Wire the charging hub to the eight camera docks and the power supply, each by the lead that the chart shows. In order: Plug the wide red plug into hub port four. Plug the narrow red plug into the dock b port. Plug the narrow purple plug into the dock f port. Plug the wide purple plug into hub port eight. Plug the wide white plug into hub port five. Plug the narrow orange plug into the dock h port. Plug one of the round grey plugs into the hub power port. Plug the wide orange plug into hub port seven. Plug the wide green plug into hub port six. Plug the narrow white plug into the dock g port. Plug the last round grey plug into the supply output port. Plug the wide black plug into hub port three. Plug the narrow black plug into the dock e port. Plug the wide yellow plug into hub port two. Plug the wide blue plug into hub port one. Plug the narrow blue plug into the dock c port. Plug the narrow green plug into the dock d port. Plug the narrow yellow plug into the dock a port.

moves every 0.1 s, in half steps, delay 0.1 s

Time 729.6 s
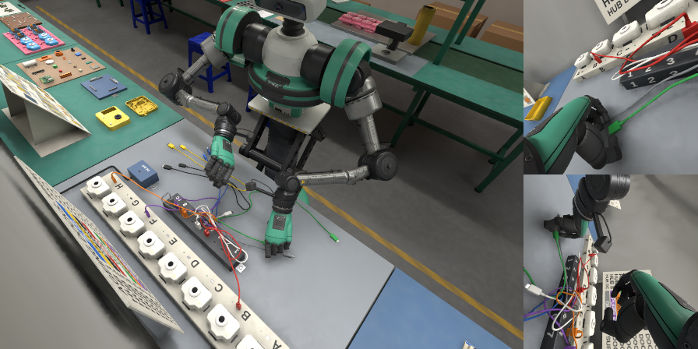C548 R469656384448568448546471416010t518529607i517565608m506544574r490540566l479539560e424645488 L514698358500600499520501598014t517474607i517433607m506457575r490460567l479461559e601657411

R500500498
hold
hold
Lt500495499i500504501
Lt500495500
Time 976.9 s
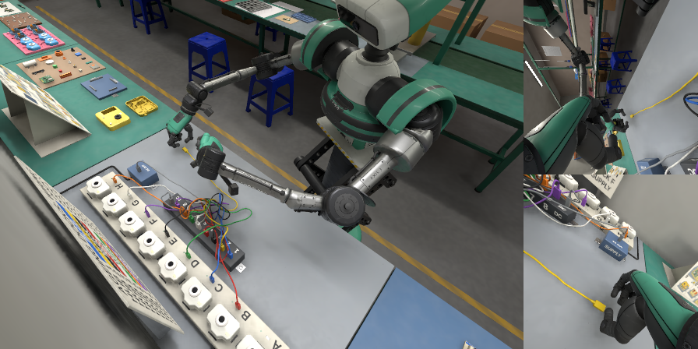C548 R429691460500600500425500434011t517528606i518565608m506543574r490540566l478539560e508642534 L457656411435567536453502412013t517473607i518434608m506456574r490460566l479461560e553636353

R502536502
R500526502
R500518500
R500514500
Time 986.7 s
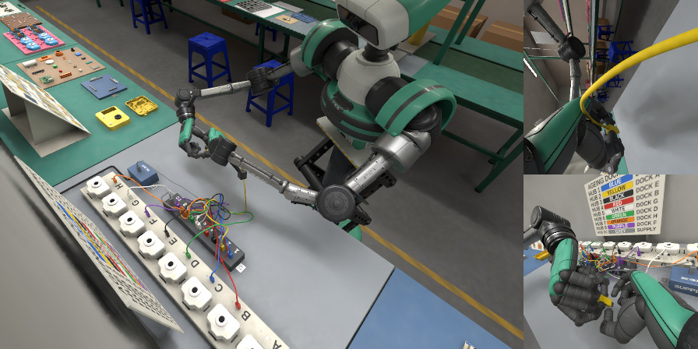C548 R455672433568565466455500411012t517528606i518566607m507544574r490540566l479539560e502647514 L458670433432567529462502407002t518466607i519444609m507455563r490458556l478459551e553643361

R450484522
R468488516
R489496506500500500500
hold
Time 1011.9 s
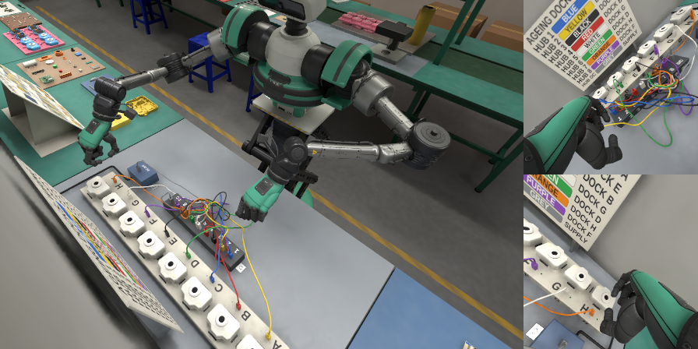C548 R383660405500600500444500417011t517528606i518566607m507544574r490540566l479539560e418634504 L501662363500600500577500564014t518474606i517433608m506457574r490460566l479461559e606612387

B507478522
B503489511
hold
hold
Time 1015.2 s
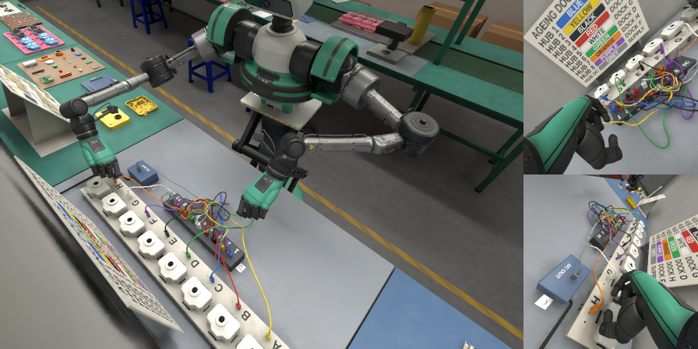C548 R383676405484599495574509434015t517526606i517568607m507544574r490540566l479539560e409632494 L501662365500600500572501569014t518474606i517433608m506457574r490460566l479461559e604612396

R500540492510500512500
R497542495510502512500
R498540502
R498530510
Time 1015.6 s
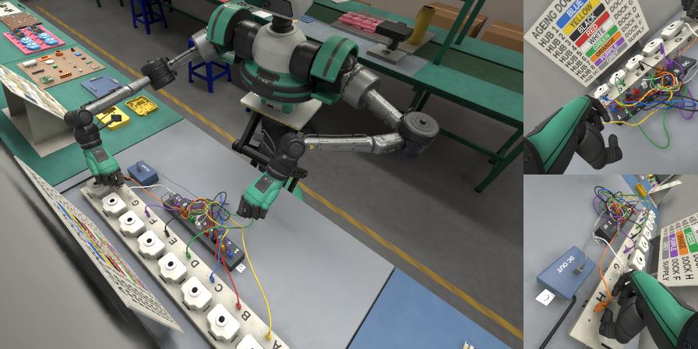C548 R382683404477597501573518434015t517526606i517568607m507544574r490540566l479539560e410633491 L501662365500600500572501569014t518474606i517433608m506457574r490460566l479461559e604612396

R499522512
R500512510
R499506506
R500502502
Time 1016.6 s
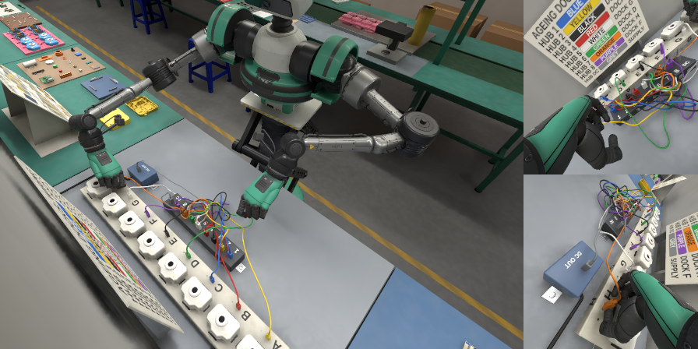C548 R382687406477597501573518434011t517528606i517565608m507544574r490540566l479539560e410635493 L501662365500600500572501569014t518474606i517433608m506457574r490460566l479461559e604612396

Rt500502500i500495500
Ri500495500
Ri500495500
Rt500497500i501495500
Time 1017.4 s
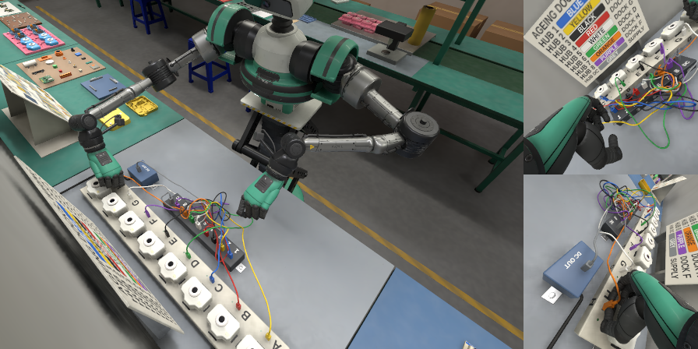C548 R382687406477597502573518434004t517531606i519556607m507544574r490540566l479539559e410635493 L501662365500600500572501569014t518474606i517433608m506457574r490460566l479461559e604612396

Rt503522487i504482486
Rm500500497r500500497l501501497
Rt503522486i504480486m500500497r500500497
Ri504480486m500500497r500500497l500500498
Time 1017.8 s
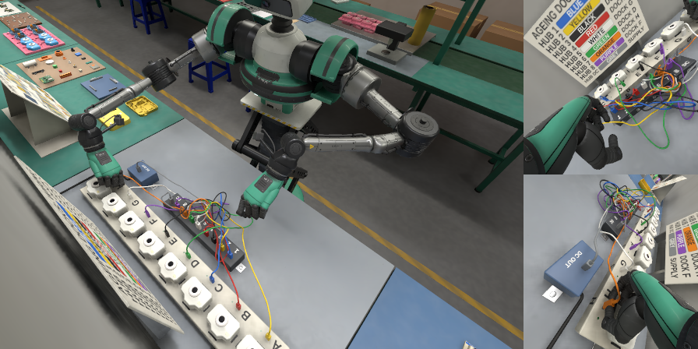C548 R381687407477597502573518434002t517533607i519556608m507544570r490540562l479540556e410635493 L501662365500600500572501569014t518474606i517433608m506457574r490460566l479461559e603612396

Rm500500497r500500497l500500498
hold
Rm500500497r500501497l500501498
R502502500497498493500
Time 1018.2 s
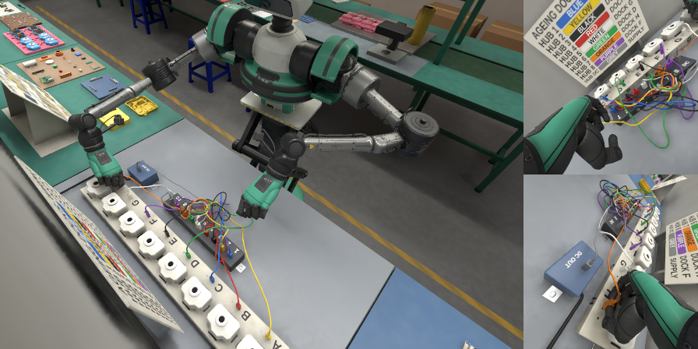C548 R381687407477597502573518434002t517533607i519556608m507544567r491540559l479540554e410635493 L501662365500600500572501569014t518474606i517433608m506457574r490460566l479461559e604612396

R500500502492498488500m500500497l500501498
R498502502489498483500m500501498r499501499
R498502502488498481500
R497502503488498479500
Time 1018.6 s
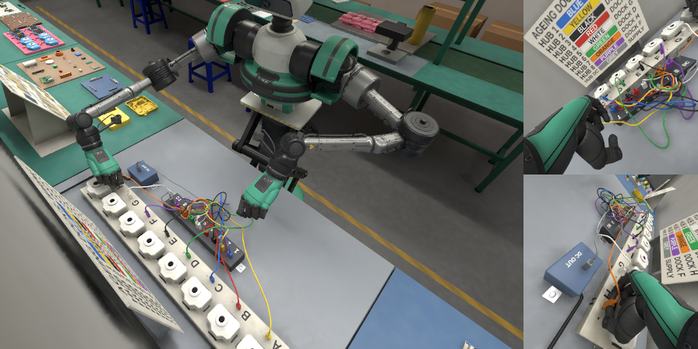C548 R381687407485599496575509434002t517533607i519557608m507544563r490541557l478541552e410635493 L501662365500600500572501569014t518474606i517433608m506457574r490460566l479461559e604612396

R497502503490498481500r500501499l500501499
R498502502490498481500
R498504502489498483500
R500506502488502489500
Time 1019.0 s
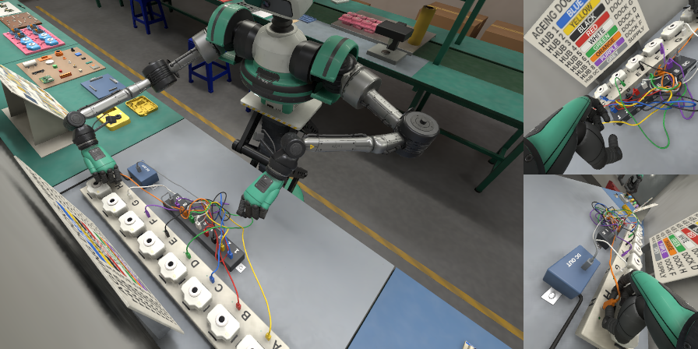C548 R381686407498599489576494435002t517533607i519557608m507545563r490542556l478542551e411635491 L501662365500600500572501569014t518474606i517433608m506457574r490460566l479461559e604612396

R502508502489504494500
R502510502495496497500
R502512500498486500500
R502512498500486500500
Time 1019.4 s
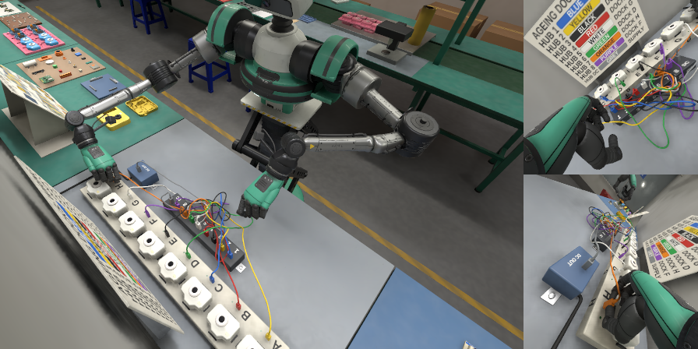C548 R381686407502598483576487436002t517534607i519557608m507545563r490542556l478542551e411636492 L501661365500600500572501569014t518474606i517433608m506457574r490460566l479461559e604612396

hold
hold
hold
R502516500496508499500
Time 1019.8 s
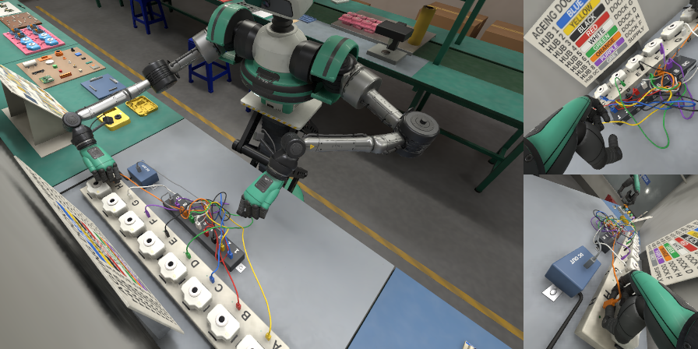C548 R381687407502598482579487440002t517534607i519557608m507545563r490542556l478542551e412634489 L501662365500600500572501569014t518474606i517433608m506457574r490460566l479461559e604612396

R502524502492516498500
R502528502
R503528503t503522486i505478485r500501500
R504530501
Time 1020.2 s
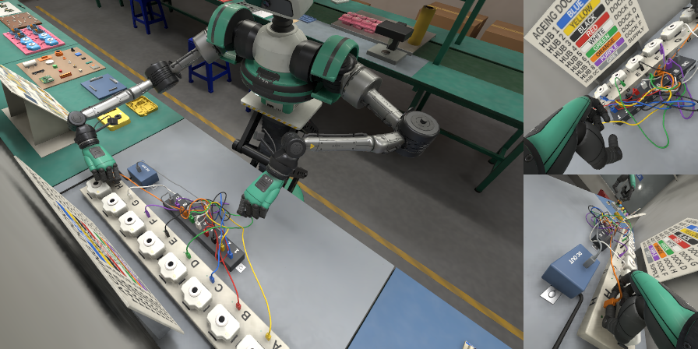C548 R380688407501598478574484435002t517534606i519558608m507545563r490542556l478542551e411638494 L501661365499600499572501569014t518474606i517433608m506457574r490460566l479461559e604612396

R504530499
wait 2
R502524500
R502518500502500500500t503515492i504484489m500500502r500499502l500499501
R502510500t501503499i501498496m500499507r500499504l501498505
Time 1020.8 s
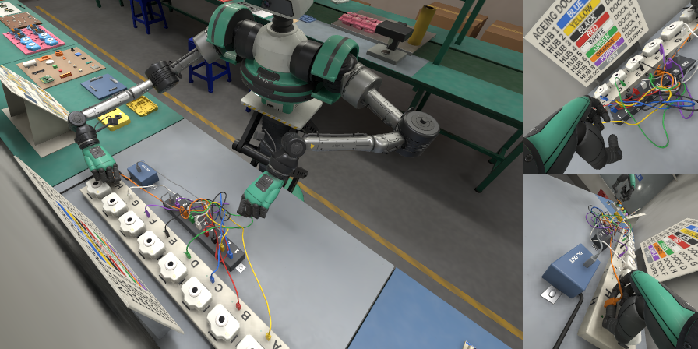C548 R380688407501597478574484435002t517535605i518558609m507545563r490543556l478542551e411638494 L501661365499600499572501569014t518474606i517433608m506457574r490460566l479461559e604612396

R502504500500500500500t500494502i499508499m500500508r500497507l500499506
R500500500t501492502i499509499r500498507l501498507e496496507
R498494500t501491503i499510501m499501504
R495488497t500496500i499503501m499500503
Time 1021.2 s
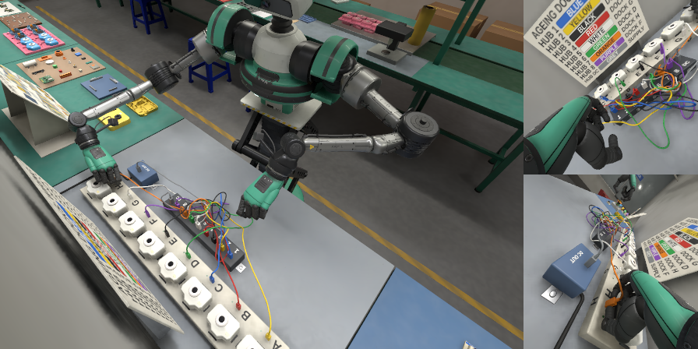C548 R380688407502598478574484435009t517530607i518564607m507544571r490540563l478540557e411638495 L501662365500600500572500569014t518474606i517433608m506457574r490460566l479461559e604612396

R495486495t500500499m500499503r500500502l500500501
R492470490i500499500m500499501r500500501
R490452488
R490436488
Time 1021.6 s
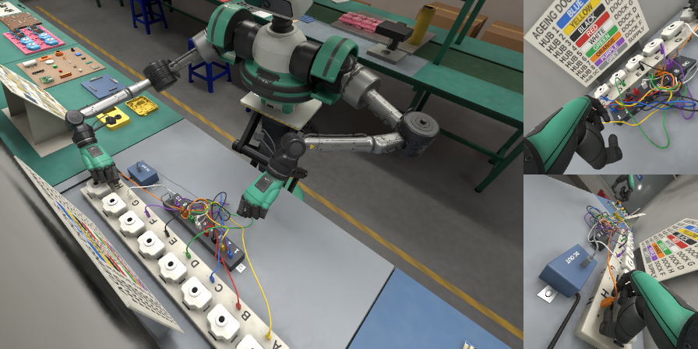C548 R379684406501598478574484435014t518527606i517568608m506544574r490540566l479539560e410635493 L501662365500600500572501569014t518474606i517433608m506457574r490460566l479461559e604612396

R491432492
R493442494
R497458497
R498478498
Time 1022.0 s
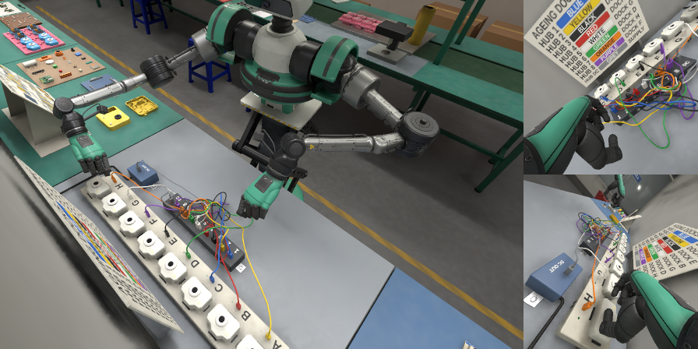C548 R377672404501598478574484435013t518527606i517567608m506543574r490540566l479539560e409630491 L501662365500600500572501569014t518474606i517433608m506457574r490460566l479461559e604612396

hold
hold
hold
hold
R505492505500508500500 L484498501498498500500t500499500i500501500
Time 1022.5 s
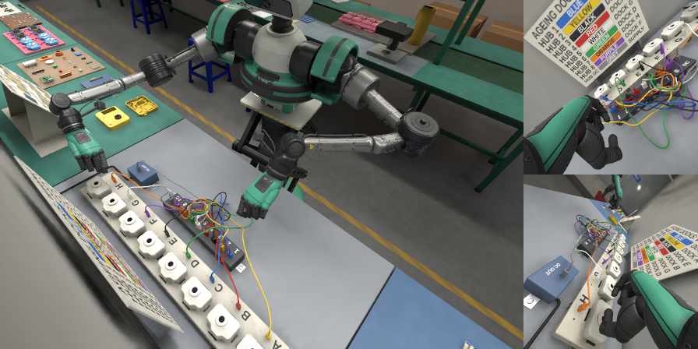C548 R377670404501598478574484435013t518527606i517567608m506543574r490540566l479539560e408630491 L501662365500600500572501569014t518474606i517433608m506457574r490460566l479461559e604612396

R512484509502516498500 L463498500495496497500t500496499i501504498m500500499r500500499l500500499
R524474520505528497500 L428498501489494494500t500499500i500501500m500500501r499500500l500501500
R536466524507538495500 L402500501484492490500t500496499i500504499m500500499r500500499l500500499
R545466530509548496500e485512597 L383502504482488488500t500501501i500499501m500500501r500500501l500500501
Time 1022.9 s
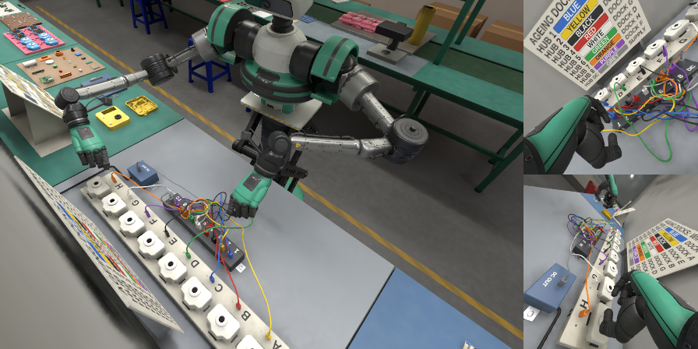C548 R381666406499598480564485425013t518527606i517567608m506543574r490540566l479539560e407633498 L491661364503600495570502571010t518471606i518435607m506457574r490460566l479461559e596615392

R548472533509554494500 L379504503480488488500t500501501
R554482534510556492500 L393512502482490490500
R556488534508556491500 L416524499485492493500e397510494
R555494532508554493500 L439534497489494494500
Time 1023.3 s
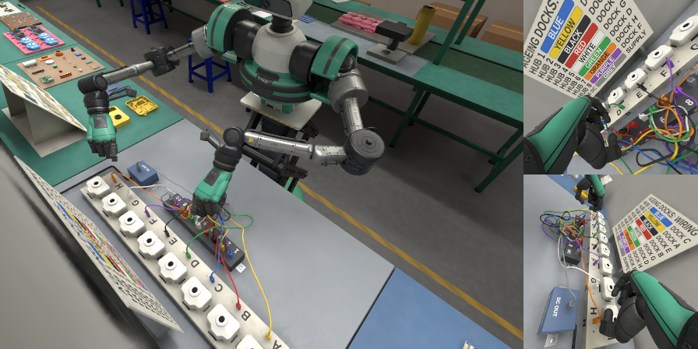C548 R390661413497599487532489406013t518527606i517567608m506543574r490540566l479539560e405634517 L470663364512598483565505576011t518472606i518434608m506457575r490460566l479461560e569620385

R553496532508554493500 L456538495491496496500
R553498532509554494500 L470534498495498497500
R553498532509554494500 L482522498496498499500
R551498531509554494500 L492510498
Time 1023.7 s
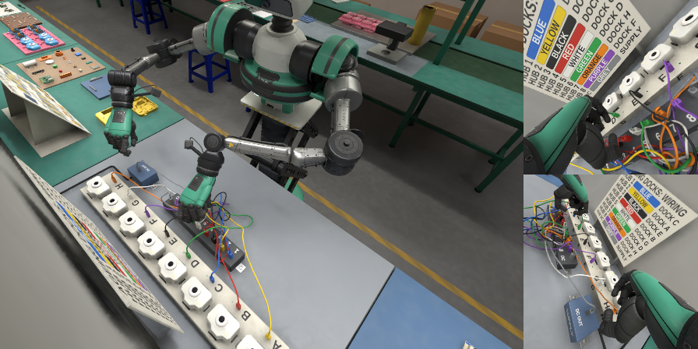C548 R402661421497600494491494401013t518527606i517567608m506543574r490540566l479539560e404631530 L461670363515597479563507577011t518472606i518434608m506457575r490460566l479461560e555623386

R547496528509550494500
R536496522507538495500 L500500500
R524498513505524497500
hold
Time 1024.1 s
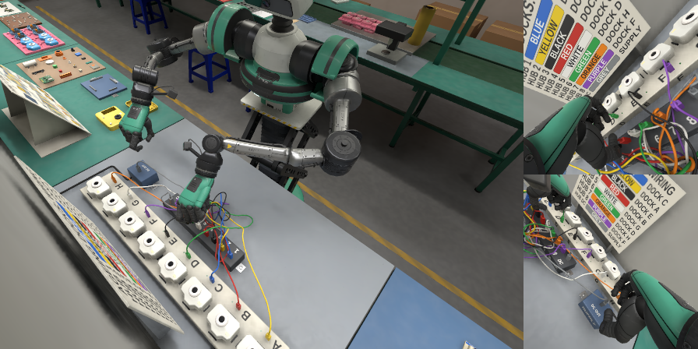C548 R409660425499600499465499406013t518527606i517567608m506543574r490540566l479539560e405631531 L461671363515596478563508577011t518472606i518434608m506457575r490460566l479461560e555623386

R504500501
hold
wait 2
R500498500500502500500
L502498498
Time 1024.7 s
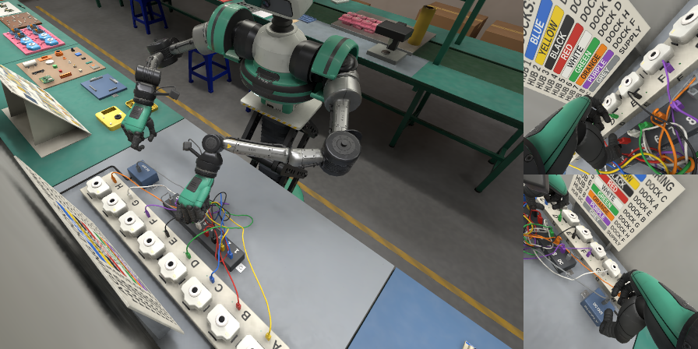C548 R410660426500600500463500407013t518527606i517567608m506543574r490540566l479539560e405632530 L461671363515596478563508577011t518472606i518434608m506457575r490460566l479461560e555623386

hold
hold
hold
L500512502
L502524502498500498500
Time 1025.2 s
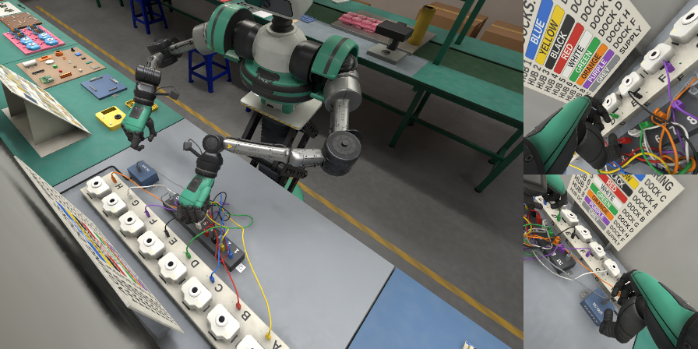C548 R410660426500600500462500407013t518527606i517567608m506543574r490540566l479539560e405632530 L461671363515596478563508577011t518472606i518434608m506457575r490460566l479461560e555623386

L501540504
L499546504498500498500
L497546503
L497538503498500498500
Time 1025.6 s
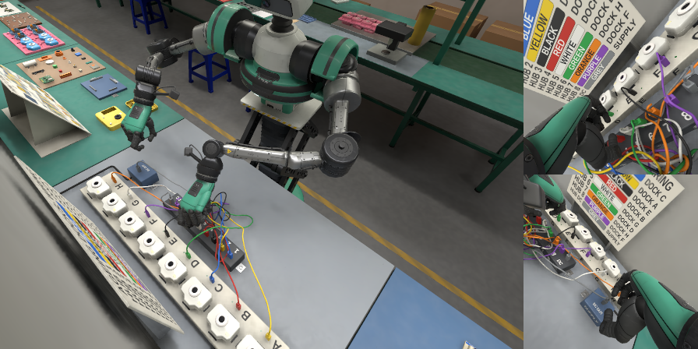C548 R410660426500600500462500407013t518527606i517567608m506543574r490540566l479539560e405632530 L461677364516596477563507577011t518472606i518434608m506457575r490460566l479461560e555626387

L497534503
L497528505
L497520505
L497514503
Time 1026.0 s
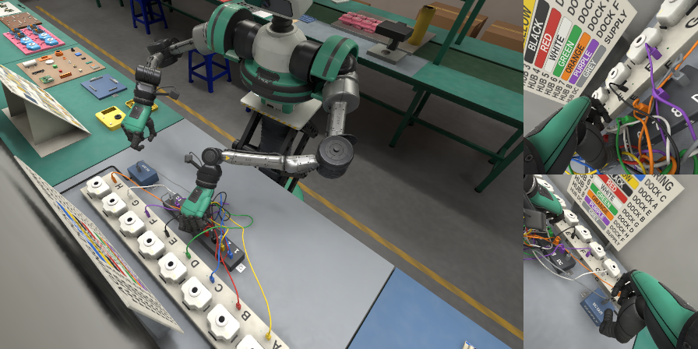C548 R410660426500600500462500407013t518527606i517567608m506543574r490540566l479539560e405632530 L460685364517596477563507577011t517472606i518434608m506457575r490460566l479461560e553629388

L498506502
hold
hold
L500500500
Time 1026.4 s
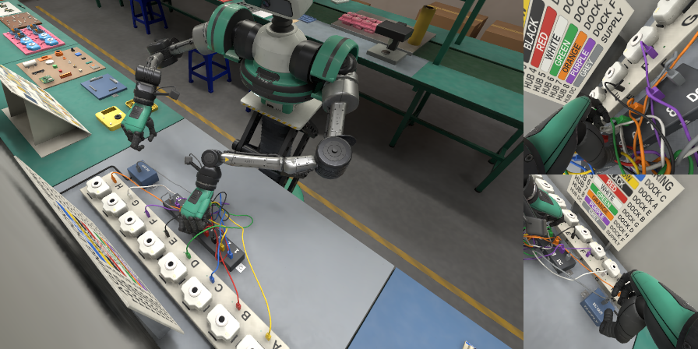C548 R410660426500600500462500407013t518527606i517567608m506543574r490540566l479539560e405632530 L460686365517596477563507577011t517472606i518434608m506457575r490460566l479461560e553630388

hold
Lt500495500i500505500
hold
Li500505500
Li501505500
R500500500 Li501505500
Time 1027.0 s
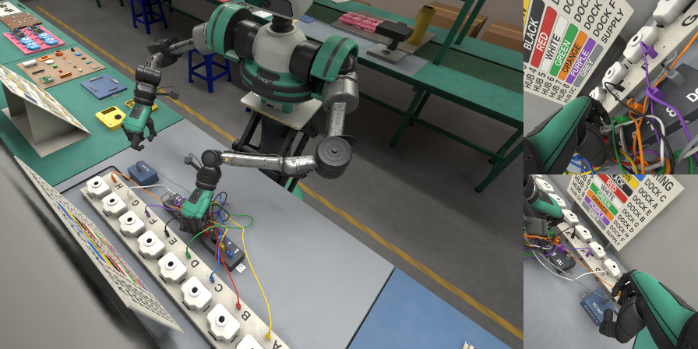C548 R410660426500600500462500407013t518527606i517567608m506543574r490540566l479539560e405632530 L460686365517596477563507577004t517468607i518440608m506457575r490460566l479461560e553630388

Lt501503500i501505500
Li500505500
Lt500502500i500505500
Li500503500
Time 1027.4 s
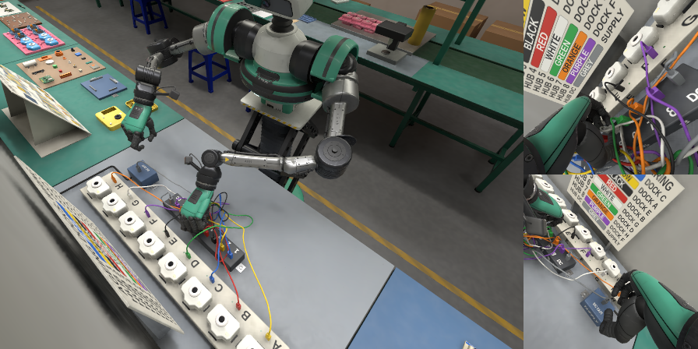C548 R410660426500600500462500407013t518527606i517567608m506543574r490540566l479539560e405632530 L460686365517596477563507577003t517469607i519445608m506457575r490460566l479461560e553630389

Lt501494498i501505497m500500499r500500499l500500499
Lt502486494i503511492m500500497r500500497l500500497
Lt503479489i504517487m500500497l501500497
Lt503478487i505520485m500500497r500500497
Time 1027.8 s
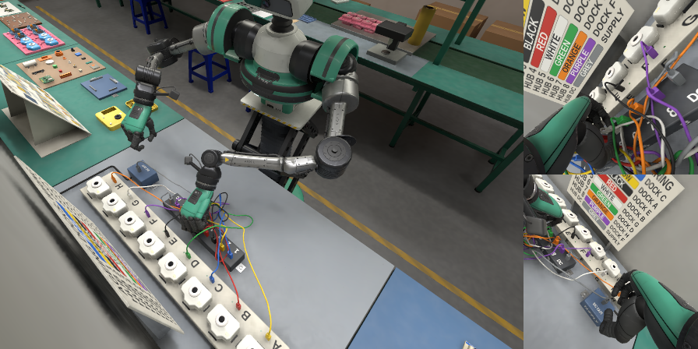C548 R410660426500600500462500407013t518527606i517567608m506543574r490540566l479539560e405632530 L460686365517596477563507577000t518467606i519447608m506457572r490460564l478461558e553630388

Lt503478486i505521484m500500497r500500497l501499498
Lt503477486i505521483m500500497r500500497l501500498
Lt503477485m500500497r500500497l500500498
Li505522482m500500497r500500497l500500498
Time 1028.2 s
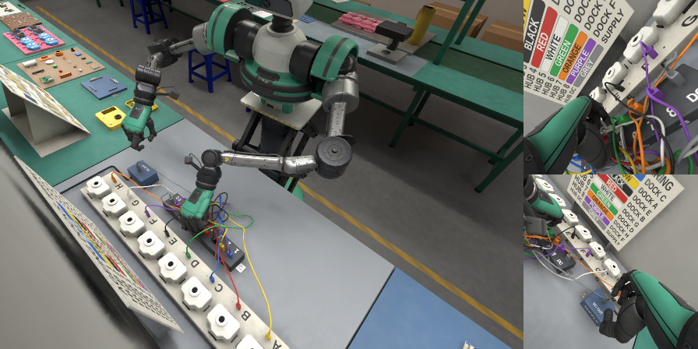C548 R410660426500600500462500407013t518527606i517567608m506543574r490540566l479539560e405632530 L460686365517596477563507577000t518466607i519447609m506456570r490460561l479460555e553630388

L500502500502500500500
L502502498507502508500m500500497r500499497l500499498e513494495
L503504497512502513500
L503506497508502510500m500500497l500499498
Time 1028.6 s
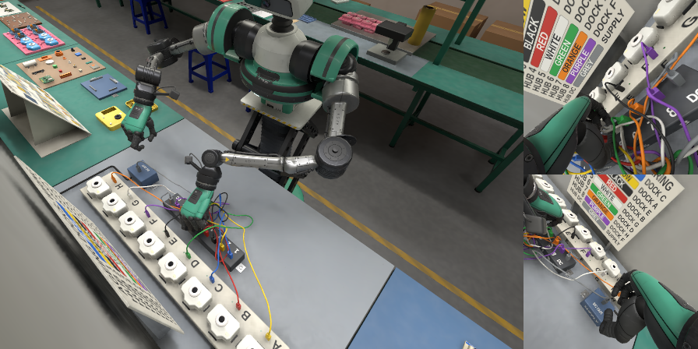C548 R410660426500600500462500407013t518527606i517567608m506543574r490540566l479539560e405632530 L460686365516596478563507577000t518466607i519447609m506456567r490460558l479460553e554629388

L502510498505504505500
L500514498m500499498r499499499l500499499
L500518500500504500500
L500522500
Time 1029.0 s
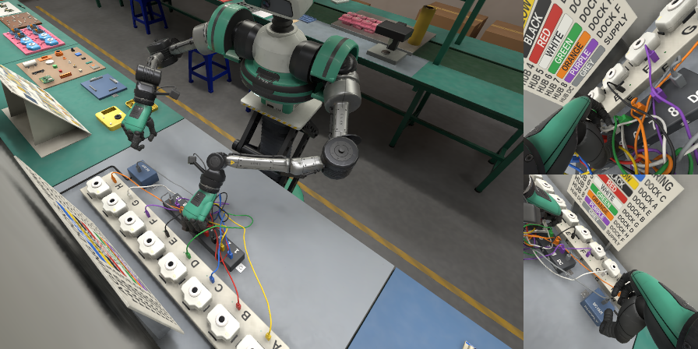C548 R410660426500600500462499407013t518527606i517567608m506543574r490540566l479539560e405632530 L460687364510598482565507576000t517466607i519446609m506455564r490459556l478458551e557629388

L500528500500502498500r500498499
L500530498
L500530498
L502530498
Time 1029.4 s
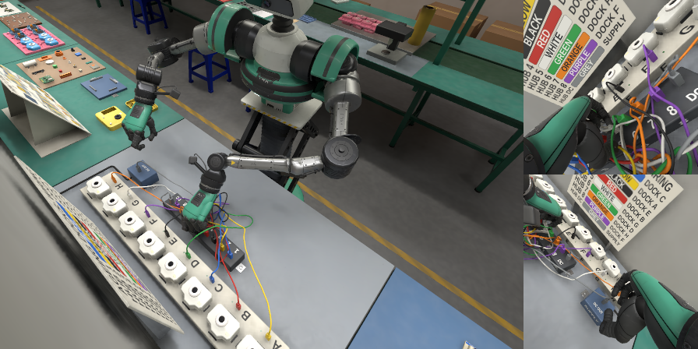C548 R411660426500600499462499407013t518527606i517567608m506543574r490540566l479539560e405632530 L460687365510598481565508575000t516465606i519446609m506455563r490457556l478458551e556630388

hold
hold
L500524498t504480488i505520484r500500501l500500501
L500518498t503490496i502509492m500501505r500502504
L500512498500500500500t502501500i500495498m500502508r500502507l501501504
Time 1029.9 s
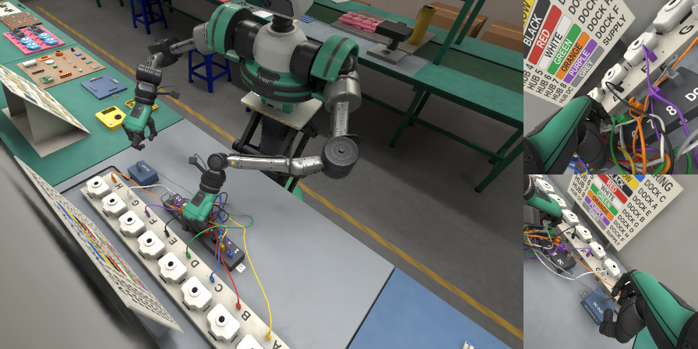C548 R411660426500600499462499407013t518527606i517567608m506543574r490540566l479539560e405632530 L460687365510598482565507575000t516465606i519445609m506455564r490458557l478458552e557630388

L500504500t502507502i499489499m500501506r500502508l501502505
L500498500t501508503i498488500m500500505
L498494502t500507501i498493501m500500504r500501503
L500488500i500499500m500500505r500500502l500500502
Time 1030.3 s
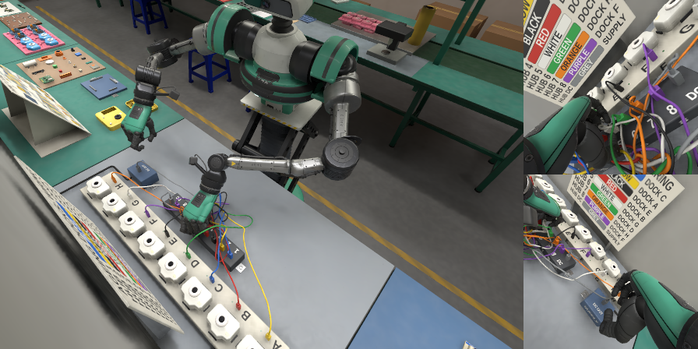C548 R410660425500600500462500407013t518527606i517567608m506543574r490540566l479539560e405632530 L460687364510598482565508575012t517472608i517434608m506457571r490460565l479460557e557630388

L500480500i500501500m500499506
L502462498m500499505l500500502
L505446497t500498500m500499501
L509432498m500500498e510470490
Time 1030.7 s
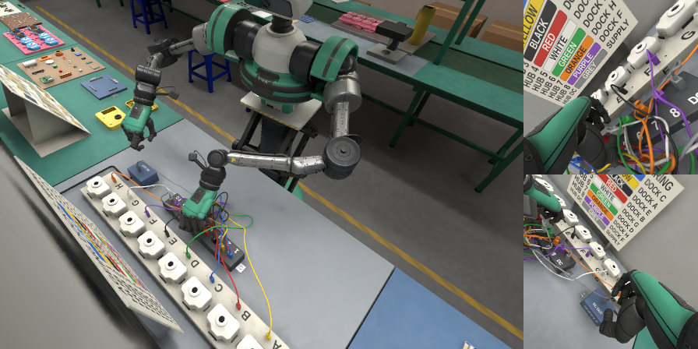C548 R410660426500600500462500407013t518527606i517567608m506543574r490540566l479539560e405632530 L460682364509598481565508575013t518474607i517435608m506456577r490460566l478460559e558629387

L516428501l501501501e515466489
L533432507
L558444514
L585456524
